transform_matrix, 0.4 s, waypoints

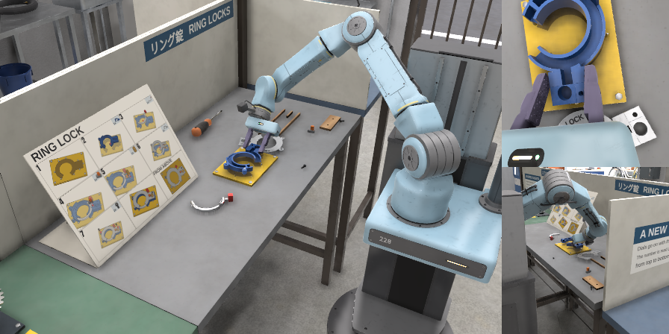R 77 -522 893, 75 0 -66, 0 -100 0, 44. Camera 1214 113 1679, -73 -40 -55, -48 88 0
matrix: 0.658 -0.003 0.753 0.077 -0.002 -1.000 -0.002 -0.522 0.753 0.000 -0.658 0.893; gripper: 0.044

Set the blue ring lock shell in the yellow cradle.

matrix: 0.649 -0.003 0.761 0.077 0.001 -1.000 -0.004 -0.522 0.761 0.003 -0.649 0.879; gripper: 0.034
